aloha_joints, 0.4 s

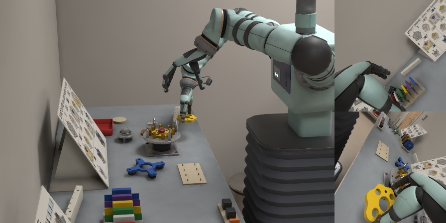R joints 30 96 -62 112 136 -33 -63, 341 -360 94, 1 0 -100, 45 90 1, 50, tips 12 -4 105, 13 79 106, 5 38 53. L joints 100 88 -70 126 110 -91 91, 437 239 405, 0 0 -100, -100 0 0, 81, tips 13 10 103, 18 -89 104, 3 -90 105. Torso joints 307. Base. Camera 646 1688 859, -11 -94 -34, -99 11 0
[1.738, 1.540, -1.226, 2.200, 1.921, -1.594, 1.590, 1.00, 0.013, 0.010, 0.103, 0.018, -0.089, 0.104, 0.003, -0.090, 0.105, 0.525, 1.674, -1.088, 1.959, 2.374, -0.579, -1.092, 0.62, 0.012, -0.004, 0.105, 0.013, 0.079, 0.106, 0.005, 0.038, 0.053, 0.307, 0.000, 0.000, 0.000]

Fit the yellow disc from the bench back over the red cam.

[1.740, 1.539, -1.225, 2.196, 1.925, -1.597, 1.588, 1.00, 0.013, 0.010, 0.103, 0.018, -0.089, 0.104, 0.003, -0.090, 0.105, 0.812, 1.598, -1.158, 1.984, 2.189, -0.690, -0.684, 0.44, 0.013, 0.003, 0.106, 0.012, 0.071, 0.106, 0.005, 0.038, 0.053, 0.305, 0.000, 0.000, 0.000]
